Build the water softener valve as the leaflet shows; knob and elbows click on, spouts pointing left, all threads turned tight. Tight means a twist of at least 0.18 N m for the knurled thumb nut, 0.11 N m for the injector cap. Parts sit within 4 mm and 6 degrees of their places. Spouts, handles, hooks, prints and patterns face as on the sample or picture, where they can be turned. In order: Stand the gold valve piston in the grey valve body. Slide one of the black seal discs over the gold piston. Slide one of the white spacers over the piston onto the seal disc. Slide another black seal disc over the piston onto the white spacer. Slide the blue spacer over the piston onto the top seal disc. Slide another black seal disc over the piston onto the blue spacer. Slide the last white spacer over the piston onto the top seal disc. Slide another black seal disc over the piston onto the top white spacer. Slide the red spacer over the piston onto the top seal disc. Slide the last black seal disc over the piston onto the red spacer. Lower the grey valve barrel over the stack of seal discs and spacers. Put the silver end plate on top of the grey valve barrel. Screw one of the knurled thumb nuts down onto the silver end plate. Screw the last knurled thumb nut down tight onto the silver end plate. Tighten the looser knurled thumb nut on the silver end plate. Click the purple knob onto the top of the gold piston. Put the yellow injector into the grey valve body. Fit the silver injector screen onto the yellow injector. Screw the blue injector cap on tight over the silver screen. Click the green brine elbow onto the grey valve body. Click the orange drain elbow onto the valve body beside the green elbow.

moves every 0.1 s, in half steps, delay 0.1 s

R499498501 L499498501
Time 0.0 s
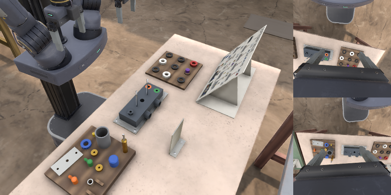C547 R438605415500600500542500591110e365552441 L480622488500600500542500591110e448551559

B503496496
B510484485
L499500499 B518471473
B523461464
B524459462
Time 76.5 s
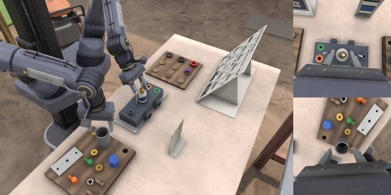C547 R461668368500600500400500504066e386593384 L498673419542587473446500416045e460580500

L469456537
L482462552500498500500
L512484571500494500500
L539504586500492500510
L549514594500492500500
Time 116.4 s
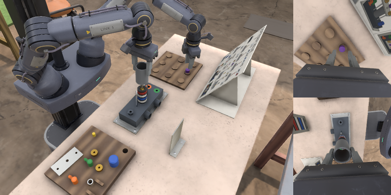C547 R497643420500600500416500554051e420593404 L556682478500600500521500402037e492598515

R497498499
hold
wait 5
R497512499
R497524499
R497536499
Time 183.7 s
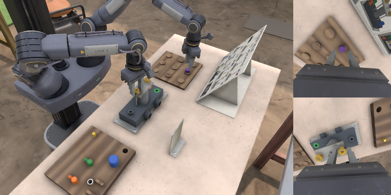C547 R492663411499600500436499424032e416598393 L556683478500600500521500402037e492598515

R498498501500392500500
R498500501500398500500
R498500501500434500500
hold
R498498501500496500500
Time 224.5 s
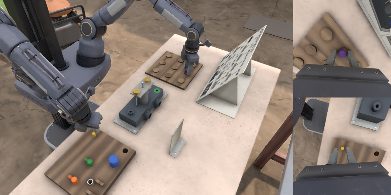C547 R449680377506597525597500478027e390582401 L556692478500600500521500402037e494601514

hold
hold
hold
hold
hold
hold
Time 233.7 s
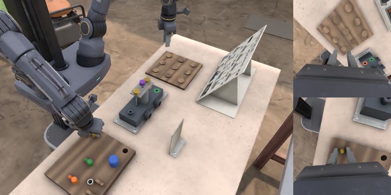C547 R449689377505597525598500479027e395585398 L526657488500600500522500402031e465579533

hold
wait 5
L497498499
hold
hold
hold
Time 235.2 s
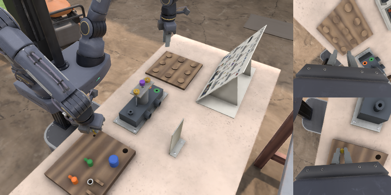C547 R452683379505597525598500478011e393583400 L526656487500600500522500402031e465579533

R571478551
R578484554
R579484556
R575484554
R571484551
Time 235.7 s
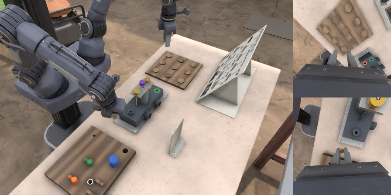C547 R473677394505597525598501479011e405585404 L526656487500600500522500402031e465579533

R562486543
R549490535
R530498524
R516504514
R505506504
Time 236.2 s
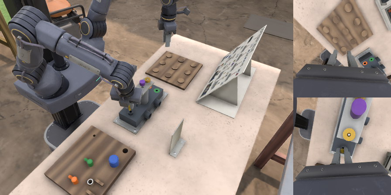C547 R485675402505597525598501479011e412587407 L526656488500600500522500402031e465579533

hold
hold
hold
R497504499
R496508498
R496512498
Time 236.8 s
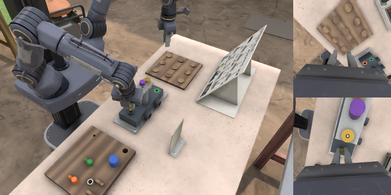C547 R485676402505597525598500479011e413587407 L526656488500600500522500402031e465579533

R497516499
R498516501
R498516501
R498518501
R497520499
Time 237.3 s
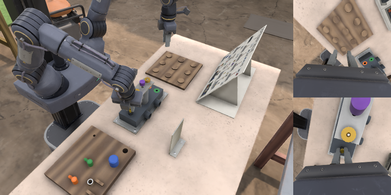C547 R485680401505597525598500478011e414588406 L526656488500600500522500402031e465579533

R497516499
hold
hold
R497506499
R497500499500502500510
R497498499500502500509
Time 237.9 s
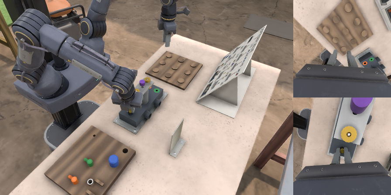C547 R485681401506597525598500479011e415589406 L526657488500600500522500402031e465579533

hold
hold
R498496501
R498482501
R496468498
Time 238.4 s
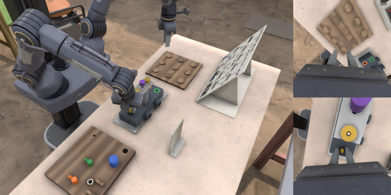C547 R485680401506597526597500478020e414588406 L526656488500600500522500402031e465579533

R490464480500504500500
R480470458500508500514
R468486432500514500500
R462498415500518500500
R458502406500520500500
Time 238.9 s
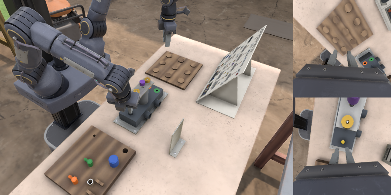C547 R481674393507597525596500472020e409587404 L526656488500600500522500402031e465579533

R458504406500520500500
R457506404500520500500
R458504406500518500500
R458504406498518501500
R458506406498520501500
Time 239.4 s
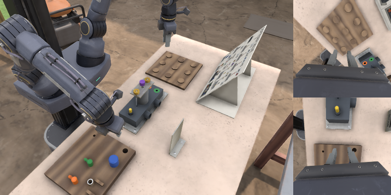C547 R469675364512596523589500453034e405590395 L526656487500600500522500402031e465579533

R459506407499520498500
R459504407499520498500
R460504409500518500500
R463504417500516500500
R467504426500516500500
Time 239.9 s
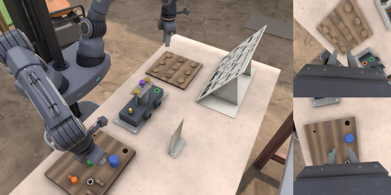C547 R460676342516597521580500440034e404595388 L526656487500600500522500402031e465579533

R475504443498514501500
R484510465
R493516485
R496512498
hold
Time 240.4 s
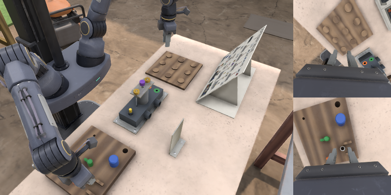C547 R454679328517597519574500432034e404601381 L526656487500600500522500402031e465579533

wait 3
R499498503
hold
R499498503
hold
hold
R501510502
R501524502
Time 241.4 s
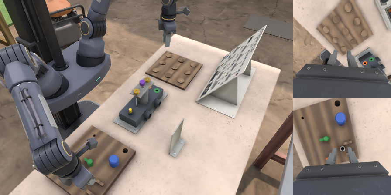C547 R454680328517597519574500433034e404601382 L526656487500600500522500402031e465579533

R499534503
R498534501499502498500
R498528501
R498520501
R498510501500500500500
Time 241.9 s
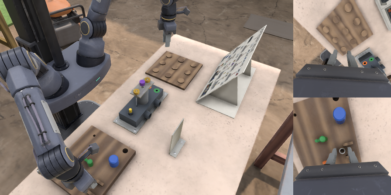C547 R454688328518597519573500432034e405604380 L526656487500600500522500402031e465579533

hold
R499498503
R499498503500500500482
hold
hold
hold
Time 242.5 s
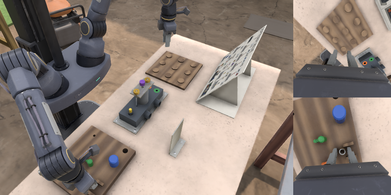C547 R454689328518597519573500432025e405604380 L526656487500600500522500402031e465579533

hold
hold
R498498501500500500496
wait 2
R500480500
R502464506
R510460527
R520464554
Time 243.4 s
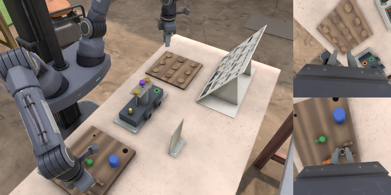C547 R455686329518597519573500432019e405603381 L526656487500600500522500402031e465579533

R531470578e491460537
R538476592
R540480598
R541480600
R540480598
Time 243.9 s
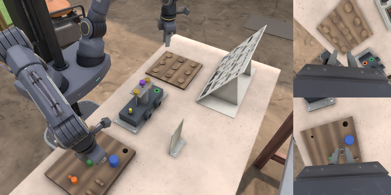C547 R463679349518597519573500432019e403592391 L526656487500600500522500402031e465579533

R539482596
R539482596
R538482595
R540480598
R540482595
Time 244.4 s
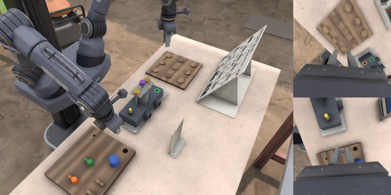C547 R474674375517597519573500432019e403585402 L526656487500600500522500402031e465579533

R537482590
R534484585
R527494571
R520506554
R511518528
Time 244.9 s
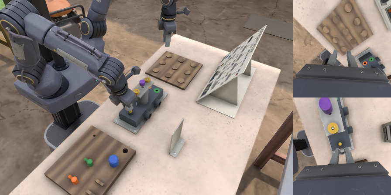C547 R485671399517597519573500432019e406582411 L526656488500600500522500402031e465579533

R502522511
R498514501
hold
hold
hold
hold
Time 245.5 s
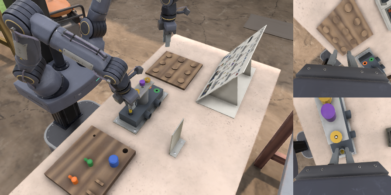C547 R486674402517597519573500432019e408583411 L526656488500600500522500402031e465579533

hold
R498500497
hold
R497498499
hold
R498498501
R498502501
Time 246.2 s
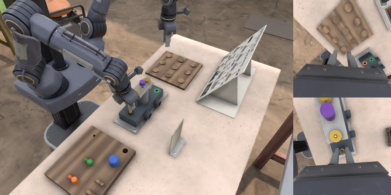C547 R486674402518597519573500432019e408583411 L526656488500600500522500402031e465579533

R497506502
R497510502
R496514500
R497516499
R498514501
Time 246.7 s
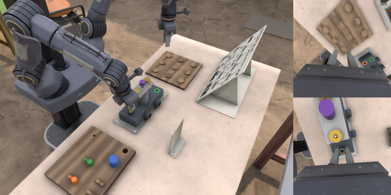C547 R485677402517597519573500432019e409584411 L526656488500600500522500402031e465579533

R498514501
R498514501
R498510501
R498504501
hold
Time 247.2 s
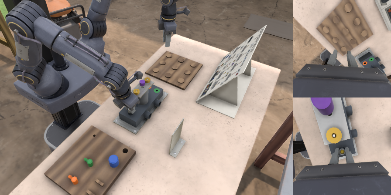C547 R486681402518597519573500432019e410584410 L526656488500600500522500402031e465579533

hold
R498500501500500500510
R498500501500500500509
hold
hold
R497488499
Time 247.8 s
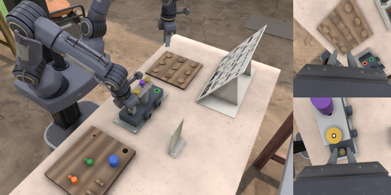C547 R486681402517597519573500432028e410584410 L526657488500600500522500402031e465579533

R497470499
R496462493500486500500
R491466479498462501500
R486480464495436503521
R482494450492416503500
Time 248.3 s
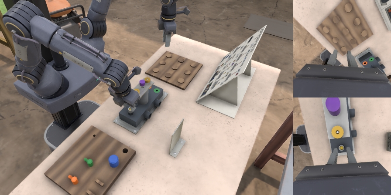C547 R484674399513597521585500447028e408584409 L526656488500600500522500402031e465579533

R479500442492404503500
R479500438491398501500
R480500439492398498500
R481500438492400498500
R483502437492400495500
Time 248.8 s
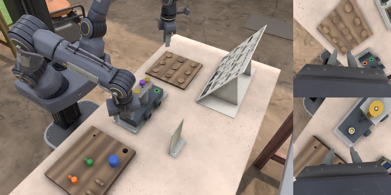C547 R480674383495599516594500534049e413591401 L526656487500600500522500402031e465579533

R483500437494398494500
R484500439494400494500
R486500438495398492500
R486502438496398491500
R486500438497398492500
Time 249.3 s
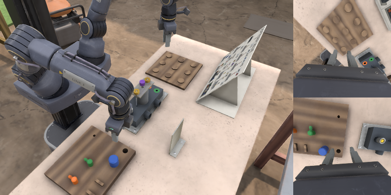C547 R475674364492600502517500599049e410595392 L526656488500600500522500402031e465579533

R488500441500400493500
R489500443502400492500
R489500450502408492500
R491500460503422493500
R494504473502444496500
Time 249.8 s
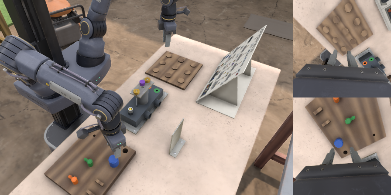C547 R473675349499600500436500577049e405599384 L526656487500600500522500402031e465579533

R495514482501470497500
R496514493
R497506499500498500500
hold
hold
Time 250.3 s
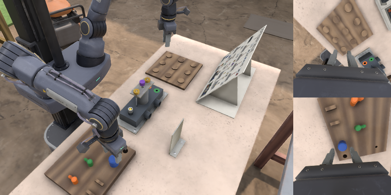C547 R472677347500600500426500568049e404601382 L526656487500600500522500402031e465579533

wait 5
R498510504
R498522504
R498530501
R498530501
R498526501
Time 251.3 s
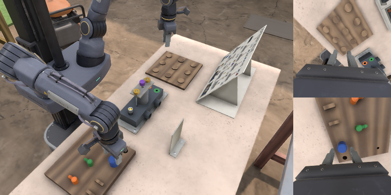C547 R472681347500600500426500568049e405602382 L526656487500600500522500402031e465579533

R498518501
R498508501
hold
hold
R499498503500500500473
hold
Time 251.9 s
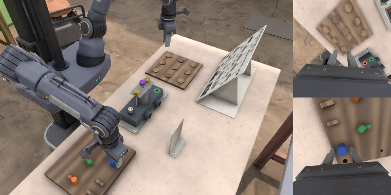C547 R472686347500600500426500568049e405603381 L526656487500600500522500402031e465579533

hold
hold
hold
hold
hold
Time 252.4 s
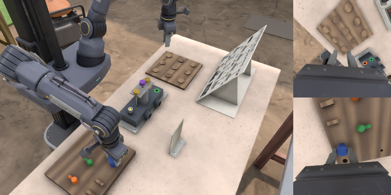C547 R472686347500600500426500568035e405603381 L526656487500600500522500402031e465579533

hold
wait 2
R498478501
R499460503500498500500
R503460515500482500500
R506472532500466500500
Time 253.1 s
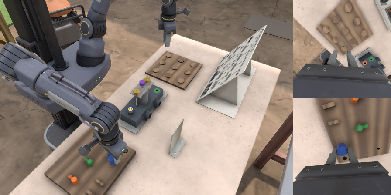C547 R472681348500600500425500566034e405602382 L526656487500600500522500402031e465579533

R509480547500448500500e491490504
R510486556500438500500e492492503
R512488559500432500500
R514490562500430500500
R511488562500432500500
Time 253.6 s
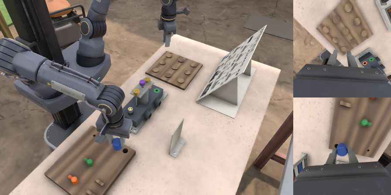C547 R476676361500600500402500518034e403598384 L526656487500600500522500402031e465579533

R510488560500432500500
R512488559500432500500
R513490561502432499500
R514488562502432499500
R513488561500432500500
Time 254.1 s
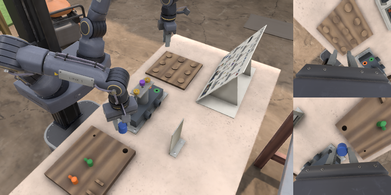C547 R479674377500600500411500455034e403597386 L526656487500600500522500402031e465579533

R511488562500430500500
R512490559500432500500
R512490559500432500500
R512490559500434500500
R509490551500442500500
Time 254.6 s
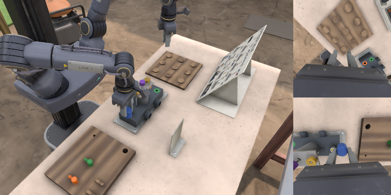C547 R483671395500600500461500408034e407597387 L526656488500600500522500402031e465579533

R508492542500452500500
R504500528502468499500
R500506514502484499500
R499506506500494500500
hold
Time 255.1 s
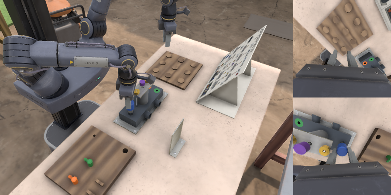C547 R485671402500600500487500401034e409598388 L526656488500600500522500402031e465579533

hold
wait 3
R499498498
hold
R497498499
hold
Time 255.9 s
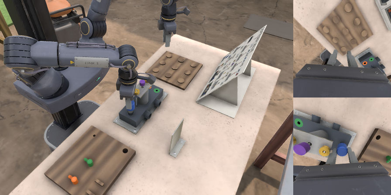C547 R485671401500600500487500401034e409598388 L526656488500600500522500402031e465579533

hold
R497504499
R497508499
R497512499
R497514499
R498518501
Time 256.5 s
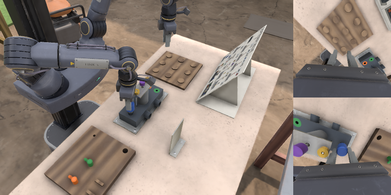C547 R485673401500600500487500401034e409598387 L526656488500600500522500402031e465579533

R498522501
R498524501
R497520499
R498512501
hold
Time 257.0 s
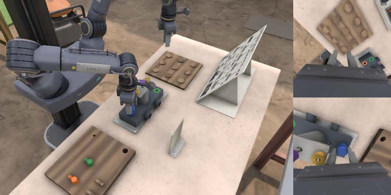C547 R485679401500600500487500401034e410600386 L526656488500600500522500402031e465579533

hold
R497502502500542500500e502500503
R497502502500586500500
R498502504500604500500
R498502504500604500500
R498502504500604500500
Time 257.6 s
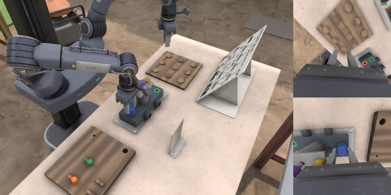C547 R485679401500600500441500420034e411598389 L526657488500600500522500402031e465579533

R498502504500606500500
R499502503500608500500
R499502503500606500500
R499502503500604500500
R499502503500606500500
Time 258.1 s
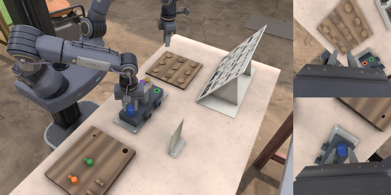C547 R485679401500600500400500504034e412594395 L526656488500600500522500402031e465579533

R499502503500606500500
R499502503500606500500
R499502503499606498500
R499502503499606498500
R499502503500604500500
